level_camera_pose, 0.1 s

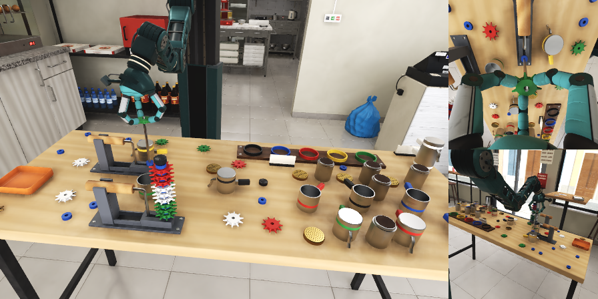R -237 333 713, 0 100 0, 60 0 80, 33, tips 0 -20 136, 24 14 136, -24 14 136. Base. Camera 521, 1 51 86, 100 -3 0
R441583428500600500560500580033t500500500i500500500m500500500 B500500500

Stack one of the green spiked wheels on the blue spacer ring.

R441591428500600500560500580018t500501500i497498499m503498499
